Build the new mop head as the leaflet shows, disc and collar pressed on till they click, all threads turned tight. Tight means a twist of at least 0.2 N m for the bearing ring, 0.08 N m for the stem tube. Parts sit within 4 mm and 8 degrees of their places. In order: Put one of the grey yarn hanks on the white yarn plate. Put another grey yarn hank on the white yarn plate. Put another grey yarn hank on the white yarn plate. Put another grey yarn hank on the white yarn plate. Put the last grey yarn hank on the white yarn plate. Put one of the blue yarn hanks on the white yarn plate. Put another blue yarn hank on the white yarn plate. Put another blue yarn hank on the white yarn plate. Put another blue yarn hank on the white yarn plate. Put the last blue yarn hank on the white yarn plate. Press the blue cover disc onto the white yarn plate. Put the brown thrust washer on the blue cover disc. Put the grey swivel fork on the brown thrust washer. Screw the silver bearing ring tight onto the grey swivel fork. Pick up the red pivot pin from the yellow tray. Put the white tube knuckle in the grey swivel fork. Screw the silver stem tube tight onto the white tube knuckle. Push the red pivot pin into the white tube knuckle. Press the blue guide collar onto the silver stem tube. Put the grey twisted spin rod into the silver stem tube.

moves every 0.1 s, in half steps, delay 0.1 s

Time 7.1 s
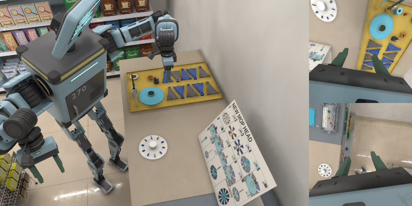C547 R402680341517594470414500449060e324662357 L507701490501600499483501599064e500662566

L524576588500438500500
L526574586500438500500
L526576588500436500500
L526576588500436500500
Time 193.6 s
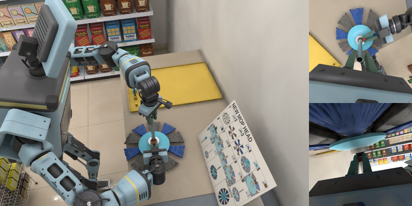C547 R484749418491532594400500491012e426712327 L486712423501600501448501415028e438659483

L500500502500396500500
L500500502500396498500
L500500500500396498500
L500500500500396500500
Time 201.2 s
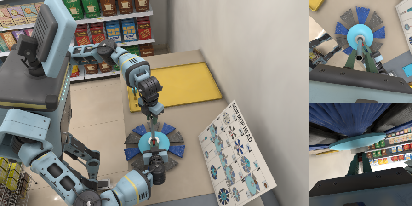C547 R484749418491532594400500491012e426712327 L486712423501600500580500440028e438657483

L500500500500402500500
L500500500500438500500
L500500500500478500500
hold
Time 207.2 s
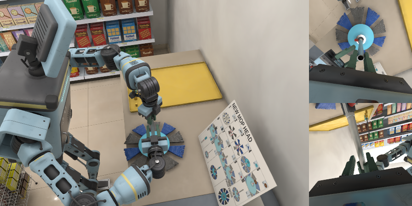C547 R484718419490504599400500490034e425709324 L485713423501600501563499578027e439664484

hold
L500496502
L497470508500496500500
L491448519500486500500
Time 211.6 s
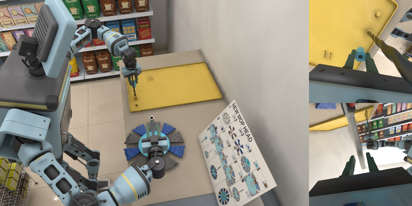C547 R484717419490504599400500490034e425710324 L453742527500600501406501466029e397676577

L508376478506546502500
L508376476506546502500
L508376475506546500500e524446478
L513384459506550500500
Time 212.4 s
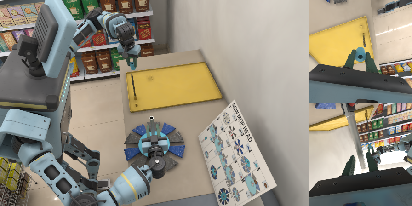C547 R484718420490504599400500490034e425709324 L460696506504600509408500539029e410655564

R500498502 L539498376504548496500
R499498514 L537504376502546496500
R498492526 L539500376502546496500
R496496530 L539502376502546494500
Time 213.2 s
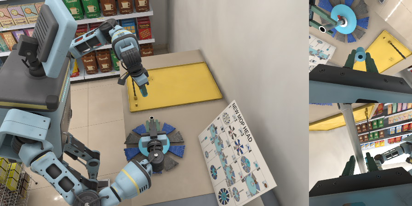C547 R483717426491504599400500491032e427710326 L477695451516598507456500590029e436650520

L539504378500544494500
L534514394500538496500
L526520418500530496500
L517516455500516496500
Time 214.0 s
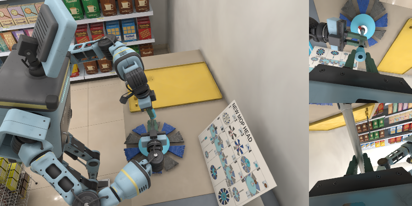C547 R483717426491504600400500491018e427710326 L486699423522598502490500600029e438653489

L500500500
L494502500
L486504501
L484506501
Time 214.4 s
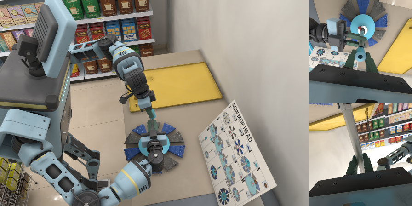C547 R483717426491504600400500491018e427710326 L485699423522598502490500600029e438653490

L492506499
L498506500
L500508500
L502506500
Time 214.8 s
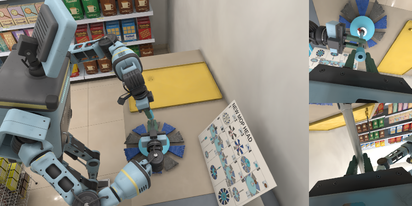C547 R483717426491504600400500491018e427710326 L483700423522598502490500600029e438654491

L506504500
L506502498
L504504500
L502506500500500506500
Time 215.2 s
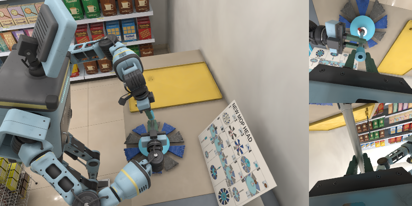C547 R484717426491504600400500491018e427710326 L484701423522598502491500600029e439654491

L504508500499500516500
L504512500498500524500
L504510500498500528500
L502506500498500522500
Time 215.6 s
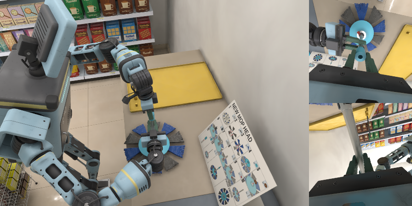C547 R484717426491504600400500491018e427710326 L485703423508600501490500600029e439657488

L500502500499500510500
hold
hold
L500510500
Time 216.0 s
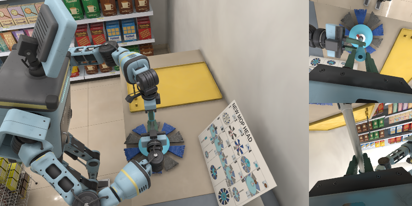C547 R483717426491504600400500491018e427710326 L485703423501600500491500600029e438659484

L500518500
L500520500
L500518500
L500518500
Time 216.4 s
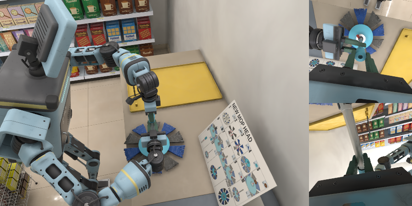C547 R483717426491504600400500491018e427710326 L485707423501600500491500600029e439660485

L500518500
L500526500
L500530500
L500530500
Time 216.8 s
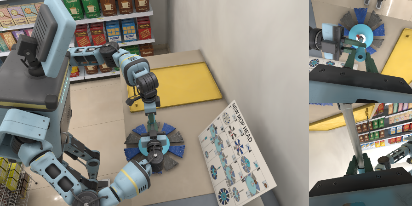C547 R483717426491504600400500491018e427710326 L485708423502600500490500600029e439661485

hold
L502520500
L502510500
L500500500
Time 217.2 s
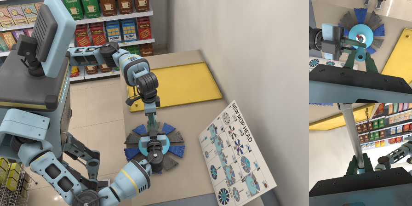C547 R483717426491504600400500491018e427710326 L485708423502600500490500600029e439661485

L500492500
hold
L498492500
hold
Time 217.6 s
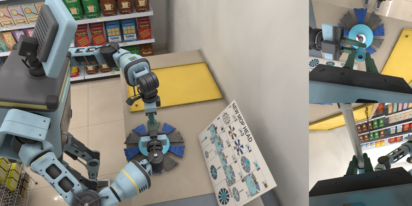C547 R483716426491503600400500491018e427710326 L485707423501600500490500600029e439661485

hold
L500498500
R500504500500500500512 L500500500500500502513
hold
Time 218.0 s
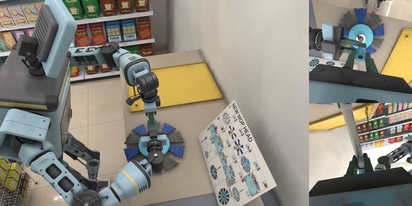C547 R484716426491503600400500491020e427710326 L485707423501600500490500600029e439661485

hold
hold
L500498502
L497468508500500498500
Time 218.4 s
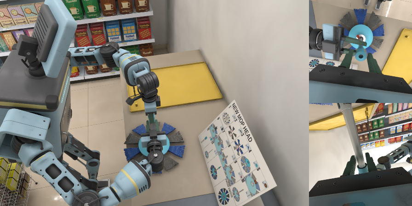C547 R483717426491503600400500491030e427710326 L485707423501600500490500600042e439661485

L495438518
L487444545500500494500
L479470575501502492500
L473486594501500490484
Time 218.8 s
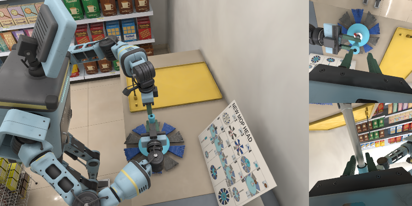C547 R483717426491503600400500491030e427710326 L483697430504600500491500600042e439655491

L468494606501500490500
L464500612501500490500
L464502614503500490500
L464502616503500490500e463496618
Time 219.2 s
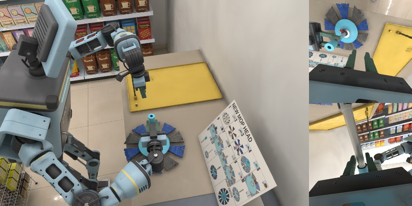C547 R483717426491503600400500491030e427710326 L476695453513599501491501600026e438653518

L466502616501500490500e453500617
L464502616501500490500e446506612
L464500614501500490500e438510606
L464502614503500490500e431516601
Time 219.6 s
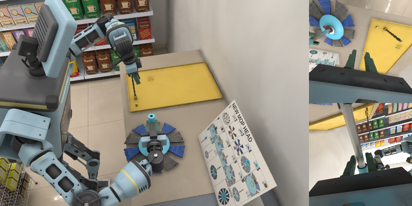C547 R483717426491503600400500491030e427710326 L467695478521598501491501600026e428654544

L466504614503500490500e421520599
L466520608501500490500e418526586
L469540600501500490500
L476564580503500490500
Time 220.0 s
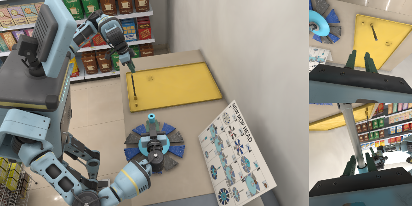C547 R483717426491503600400500491030e427710326 L460698502529596502491501600026e410658565

L484580555501500492500
L492568529500500494500
L497534512
hold
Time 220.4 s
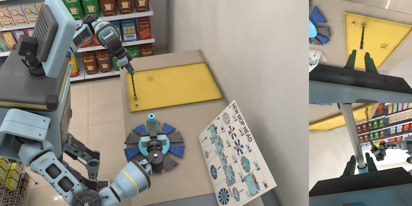C547 R483717426491503600400500491030e427710326 L456713513534594503492500600026e397668576

hold
hold
L502508500501498490500
L504518498501498480500
R500500500 L500530498501498484500
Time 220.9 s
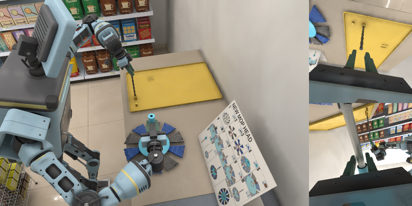C547 R483717426491503600400500491030e427710326 L457713512537593503491500600026e397669576

L500538498
L500544500500500498500
L500542500
L500526500
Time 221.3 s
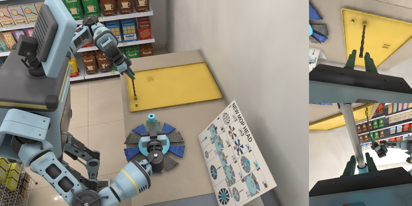C547 R483717426491503600400500491030e427710326 L457721512544590504490500600026e396673577

L500508500500500500474
hold
hold
hold
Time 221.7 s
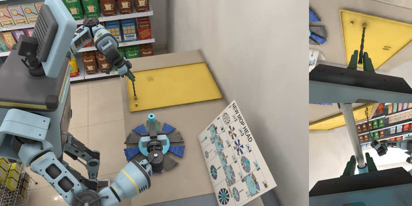C547 R483717426491503600400500491030e427710326 L457725512544590504490500600010e396674577

L500494500
L500466500e498480500
L503440492e504470498
L515442459500504500500e540468477
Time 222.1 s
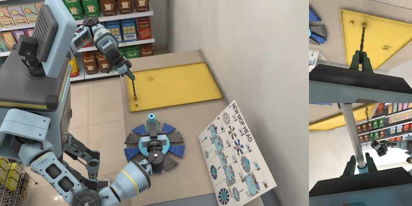C547 R484717426491503600400500491030e427710326 L457722512544590504490500600009e395672577

L528460420498508500500e576472451
L538472394500508500500e597474431
L538476384500510500500e598474417
L538464386500512498500
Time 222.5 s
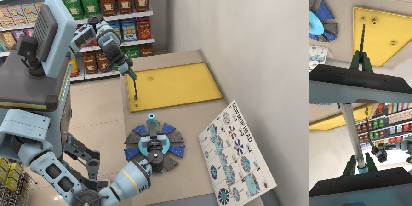C547 R483717426491503600400500491030e427710326 L462712498544590502494500600010e410666567

L534446394500512498500
L531426406498512500500
L528412416498512500500
L526404422500510500500
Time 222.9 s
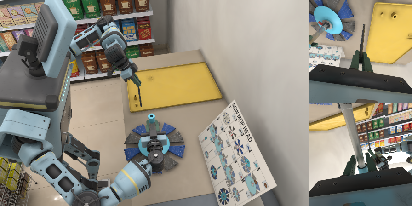C547 R483717426491503600400500491030e427710326 L470701474544590499503500600010e426659549

L525404426500510498500
L525402426500510498500
L525402426500510500500
L526402424500510500500
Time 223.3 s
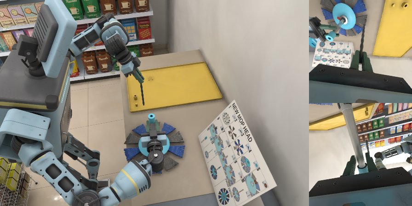C547 R484717426491503600400500491030e427710326 L476679458544590495511500599010e431648532

L526408420500510498500
L531424410498512498500
L533446400498512498500
L533482404500510498500
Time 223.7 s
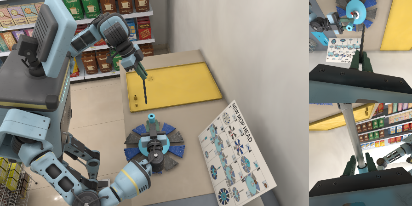C547 R483717426491503600400500491030e427710326 L482660440543590491519500598010e432638511

L528510418500506498500
L519514453
hold
hold
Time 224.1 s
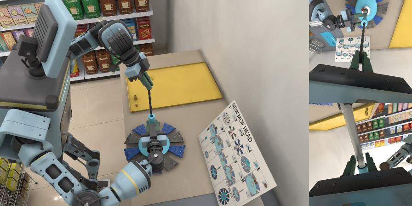C547 R484717426491503600400500491030e427710326 L488658423543590490524500597010e432637493

hold
L500502500
hold
L500502498500502500500
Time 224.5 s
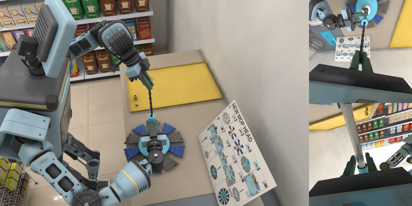C547 R483717426491503600400500491030e427710326 L488658423543589489524500597010e432638493

hold
hold
hold
L500504500
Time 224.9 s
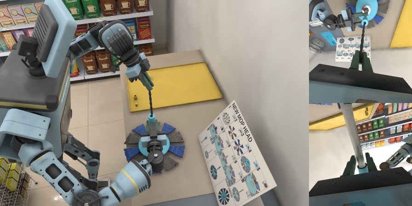C547 R483717426491503600400500491030e427710326 L488659423543589489525500597010e432638493

L500508502502500502500
L498512502
L498512500
L498512500
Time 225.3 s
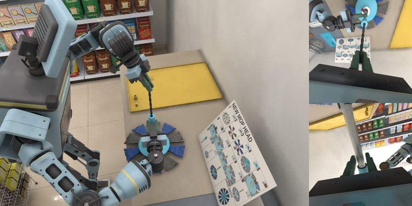C547 R484717426491503600400500491030e427710326 L488661423542590490525499597010e433638493

L500510500
L500510500
L500510500
hold
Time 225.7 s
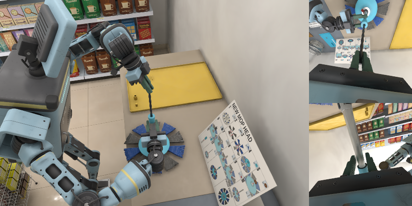C547 R483717426491503600400500491030e427710326 L487663423542590490525499597010e433639494

L500502500
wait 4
L500498502
hold
hold
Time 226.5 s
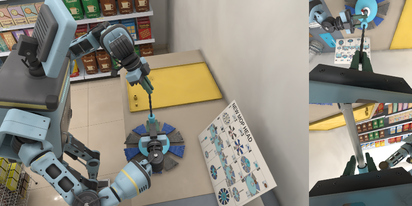C547 R484717426491503600400500491030e427710326 L487664423542590490525499597010e433640494

hold
L500520500
L500542500
L502564502
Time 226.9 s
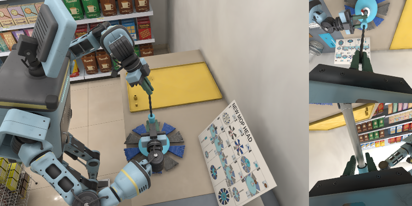C547 R483717426491503600400500491030e427710326 L487667423543590490525499597010e434640495

L500576502
L500584500500500502500e515534517
L498584500
L498582500
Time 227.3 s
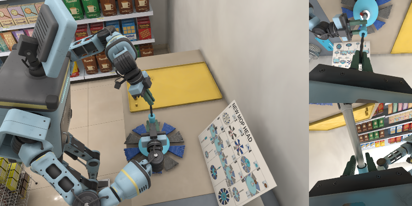C547 R483717426491503600400500491030e427710326 L488683423542590490525500597010e437648499

L500576502
L500556502
L500534500
L500514500
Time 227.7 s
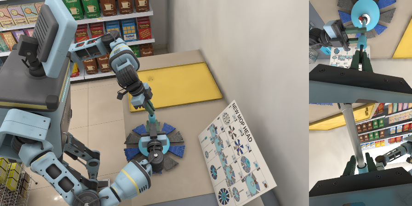C547 R484717426491503600400500491030e427710326 L488698423542590490525500597010e440655501

hold
hold
R502500470 L500500500500500500514
R506500440 L496498500
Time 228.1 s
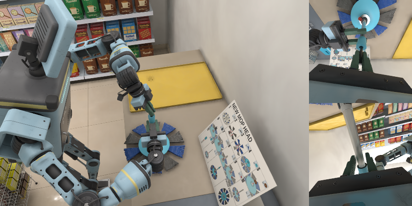C547 R483717426491503600400500491030e427710326 L488699423542590490525500597010e440656502

R508500416 L477484506
R507502406 L459468517
R509500400e478480470 L447464540
R509500404 L442470560
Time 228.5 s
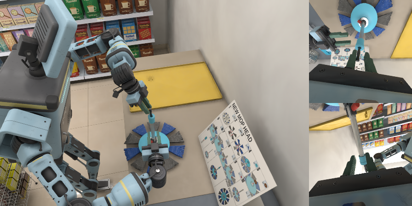C547 R485717407491503600400500491030e422708320 L481695426542590490525500597024e439654504

R504498440 L441474572
R501502480 L440478578
L438476580
L443478574502500500500
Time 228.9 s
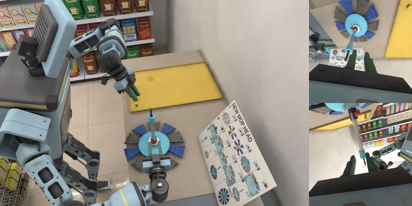C547 R486717396491503600400500491030e419706316 L468689441542590489525500597024e436649521

L465486546
L489496515
hold
hold
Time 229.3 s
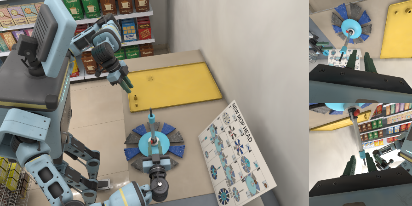C547 R486717396491503600400500491030e419706316 L462687449542590490525499597024e432648531

hold
hold
hold
R500500500
